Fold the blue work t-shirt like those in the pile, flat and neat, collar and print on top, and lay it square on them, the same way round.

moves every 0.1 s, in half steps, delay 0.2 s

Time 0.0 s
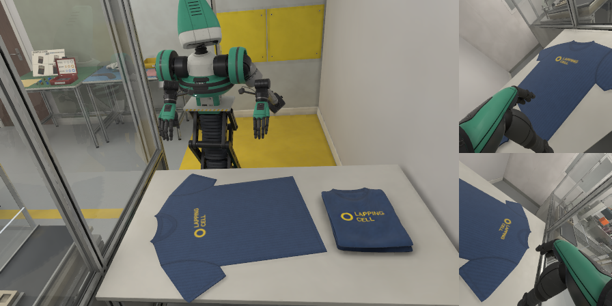C531 R417668582499600501480500402096t515488623i521606624m504606625r487607622l472604602e395683653 L518675585500600500520500598096t515512623i521394624m504394625r487393622l472396602e550677669

hold
B502503502
B507512507
B513524514
B519536520
B525546525
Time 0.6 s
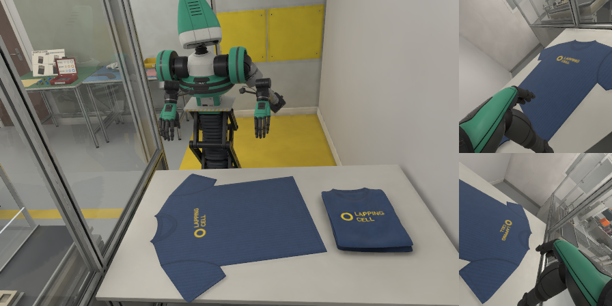C531 R421668579500600500482500402096t515488623i521606624m504606625r487607622l472604602e400683649 L522674584501600500518500598096t515512623i521394624m504394625r487393622l472396602e554677667

B529553529
B530557532
B530558533
B530556532
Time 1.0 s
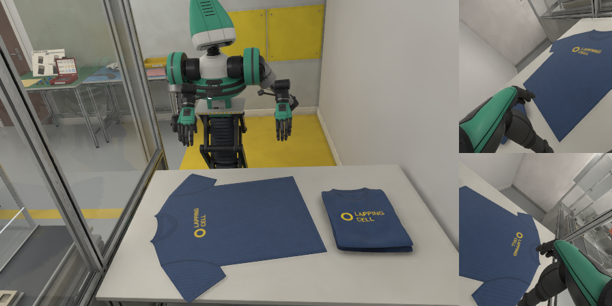C531 R450668561499600501490501400096t515488623i521606624m504606625r487607622l472604602e421683630 L550675574500600501510499599096t515512623i521394624m504394625r487393622l472396602e573677661

B527551529
B523543525
B518533519
B512521512
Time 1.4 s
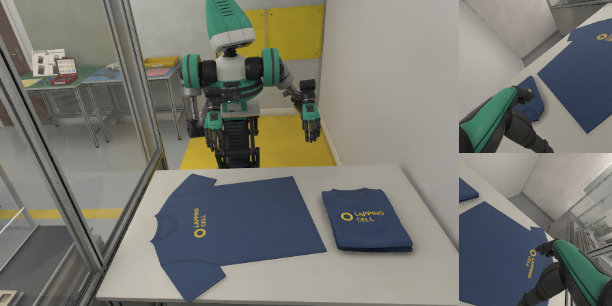C531 R479668546499600501499501400096t515488623i521606624m504606625r487607622l472604602e444683613 L578675567499600501502499600096t515512623i521394624m504394625r487393622l472396602e593677657

B505510505
hold
R491498505
hold
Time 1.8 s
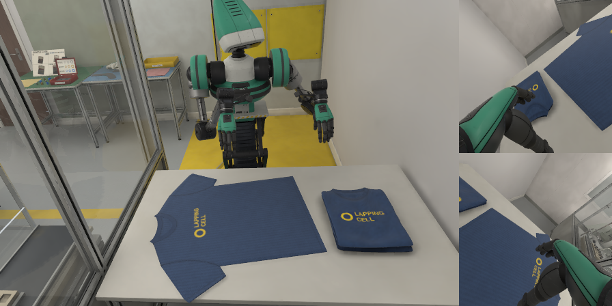C531 R487668543499600501501501400096t515488623i521606624m504606625r487607622l472604602e451683609 L585675566500600500500500600096t515512623i521394624m504394625r487393622l472396602e599678656

hold
R502500496 L503502495m500501500r500501500
R487498488t500504501i500498501m500499500r500499500l500499500e482494489 L497496484t500497501i500502501l500501500
R470494478t500509502i500496501m500497500r500497500l500498501e462490478 L490490471t500491502i500504501m500502500r500503500l500502501
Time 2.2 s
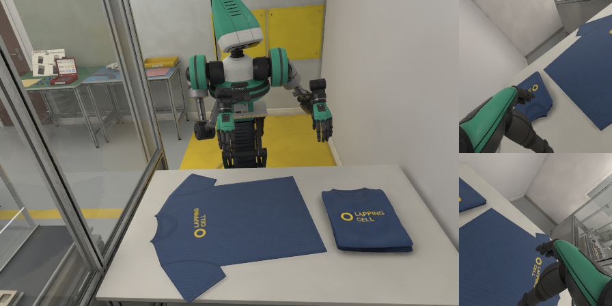C531 R486668543499600501501501400096t515488623i521606624m504606625r487607622l472604602e451683609 L585675566500600500500500600096t515512623i521394624m504394625r487393622l472396602e599677655

R458492468t500503501i500497501e449484473 L486488457500498500500t500498500i500501500m500501500
R454492463500498500500i500498500m500498500r500498500e446482473 L485488449t500491502i500505501m500505500r500503500l500502501
R452490457i500499500m500498500r500498500l500498501e438476472 L485486444t500502500i500501500m500503500l500502501
R449490454t500502500i500497500m500497500r500498500l500501500e434472473 L485486441t500499500i500503500r500502500l500499500
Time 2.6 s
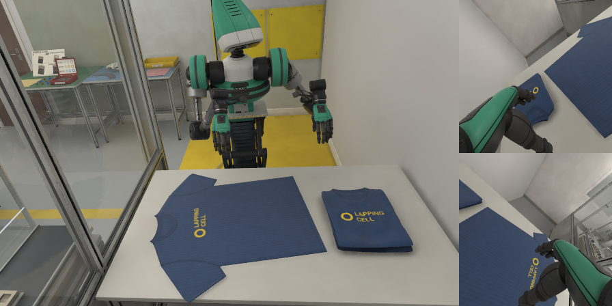C531 R479667537499600501501501400095t515492624i521602625m504604625r488604622l472602603e442680604 L582673559500600501499499600094t515506624i521398625m504396625r488397622l472398603e602675646

R443488451499498499500t500503501m500499500r500497500l500497502e446474478 L483484435497498500500i500501500r500503500l500502501
R438488451t500512502i500494501m500497500r500495500l500496502 L480482432t500492501i500504501m500502500r500505500l500504502
R435488448t500503500i500498500m500495500l500499501 L480482429500498500500t500498500i500503500m500505500l500501500
R435486445500498500500t500507501i500496501m500497500r500495500l500497501 L480482427500498500500t500493501i500505501m500503500r500505500l500502501
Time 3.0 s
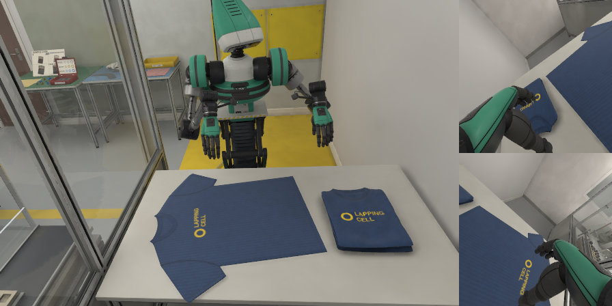C531 R469665529499600500502501400090t515495625i521599625m504601625r488601622l472601604e432675600 L579670547500600501498499600090t515505625i521401625m504398625r488400622l472399604e604673636

R433486442t500495498i500500499m500498500r500498500l500501499 L479482422499498501500t500502499i500500499m500502500r500502500l500503502
R430486442t500500499i500497500m500495500r500495500l500498501 L478482421t500499499i500503499m500505500r500505500l501506503
R430488442499498499500i500498499l501496502 L478480421497498500500t500499499
R430486442t500503500i500496500m500495500r500495500l501493504 L476480422497496500500t500496500i500505500m500505500r500505500
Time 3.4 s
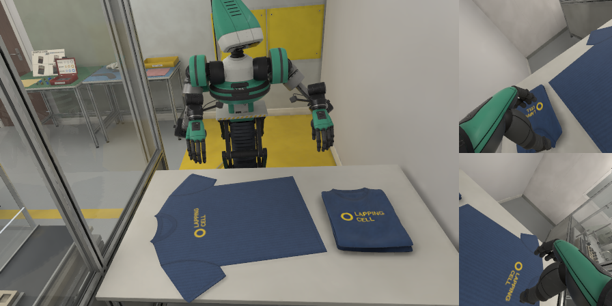C531 R454662516499600501503501400082t515499625i521595626m504596625r488595622l472599605e426670596 L575666530500600501497499600081t515501625i521405625m504403625r488405622l472404607e602667616

R429486440497498500500t500504500i500496500m500495500 L476480422t500496500i500504500m500505500l500503501
R430486442i500495500m500495500r500495500l500498501 L476482422499498501500t500491501i500506501m500502500r500504500l500505502
R431486443t500503500i500496500m500495500l500497501 L478482424t500499500i500503500m500502500r500502500
R433486445499498501500t500503500i500495500m500495500r500495500l500496501 L479482425t500497500i500504500m500505500r500505500l500504501
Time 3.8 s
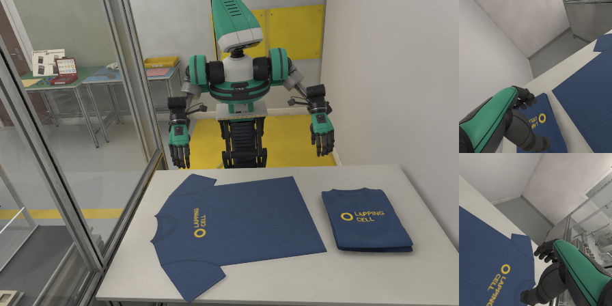C531 R439660504500600501505501400071t515503625i521589625m504589625r488589622l473591609e422663591 L570662514500600501495499600070t515495625i521411625m504410625r488411622l472409608e595662602

R437486447t500503500r500497500 L479482428497498500500i500503500l500503500
R438488448t500503500i500496500m500496500r500496500l500496500 L479484431t500497500i500504500m500505500r500505500l500503500
R441488451499500499500t500504500i500497500 L479486434t500497500m500504500
R446490454499498499500i500496500m500496500r500497500l500497499 L481486437499498501500t500497500i500504500m500505500r500503500l500503500
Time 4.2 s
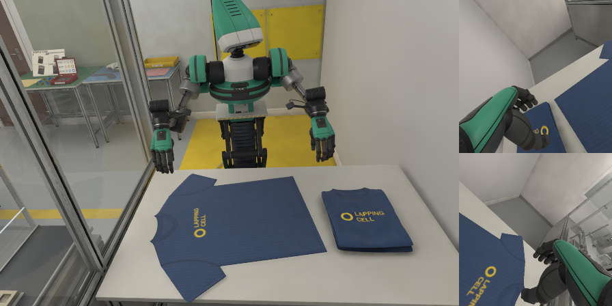C531 R426657493499600501506501400063t515506625i521584625m504584625r488584622l473586610e419654586 L566659499500600501494499600062t515492625i521416625m504415625r488416622l473414609e588655591

R452490457t500504500 L484486442t500497500
R454490460t500504500i500497500m500497500r500497500l500498500 L483488448t500497500i500503500m500503500r500503500l500503500
R460490466t500504500r500498500 L486490454t500497500
R465492472t500502500 L488492462t500493500i500504500m500502500
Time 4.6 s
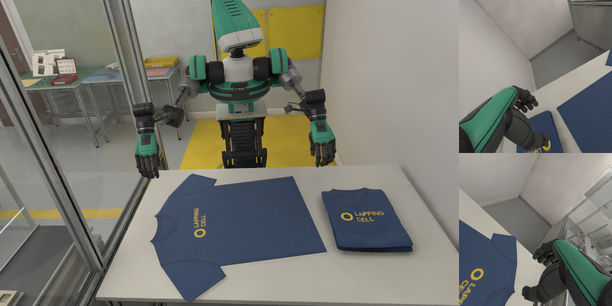C531 R415656484501600501507501400055t515511625i521580625m504580625r488581622l473583609e418644581 L563656487500600501493499600054t515489625i521420625m504420625r488419622l473417609e580647583

R480496483t500508499i500495499m500497499 L491494478t500486498i500508499m500505499
Rt500502500i501500500m499500500 L496498493499498499500t500499500i500501500m500501500
R500500500499500501500i500501500m500501500 Lt500504500i500497500m500499500
R501498501
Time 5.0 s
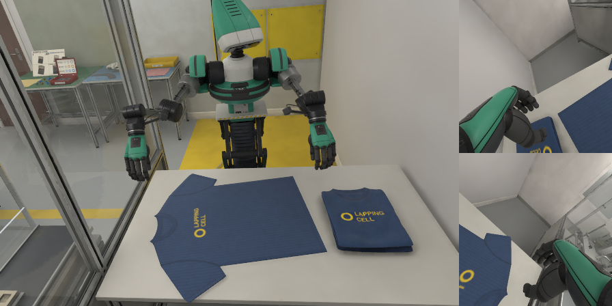C531 R410655480500600501507501400046t515516624i521577625m504578625r488580622l473582609e418638579 L561655481500600501493499600040t515479624i521426625m504423625r488420622l473418609e577643580

hold
Li500499500
R500502500 L500502500
R500510500e500510500 L500508500e497512500
R500520500e499522499 L500520500e496524498
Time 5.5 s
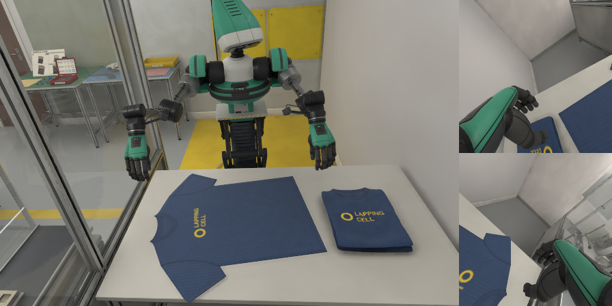C531 R410655480500600500507500400049t515515625i521579625m504580625r488580622l473582609e418638580 L561655481500600500492500600049t515485624i521421625m504421625r488420622l473418609e577643580

R500532500e499536496 L499532499e496538496
R499538499e499546496 L499540499e498548494
R501548499e499554496 L499548499e498556494
R500554500e497558497 L500556500e499560496
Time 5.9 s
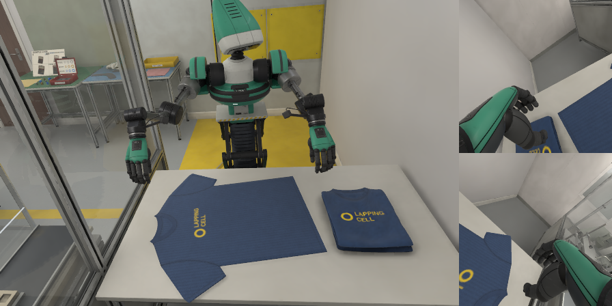C531 R410660480500600500507500400049t515515625i521579625m504580625r488580622l473582609e418645579 L561660481500600500492500600049t515485624i521421625m504421625r488420622l473418609e576650580

R500550500e497556497 L500550500e499556496
R500542500e498552494 L501542501e500552494
R500540500e498550494 L500538500501500501500e502548493
R500542500e498552494 L500542500e502550493
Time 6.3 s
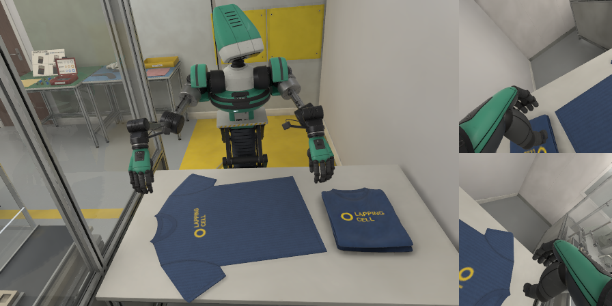C531 R410671479500600500507500400049t515515625i521579625m504580625r488580622l473582609e418657579 L561671481500600500492500600049t515485624i521421625m504421625r488420622l473418609e576661579

R500542500e496552493 L500542500e502552493
R500544500e496554493 L500544500e502554493
R500542500e496552493 L500542500e502554493
R501540501e496552493 L500540500e502552493
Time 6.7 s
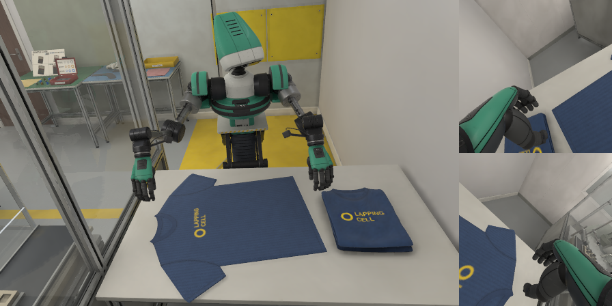C531 R410680479500600500507500400049t515515625i521579625m504580625r488580622l473582609e417668577 L561680481500600501492499600049t515485624i521421625m504421625r488420622l473418609e576672578

R500542503503500500500e496552493 L500542500e502552493
R499544501e496554493 L500542500e503554492
R499546499e495558491 L500546500e503558492
R500546500e495560491 L500546500e502560490
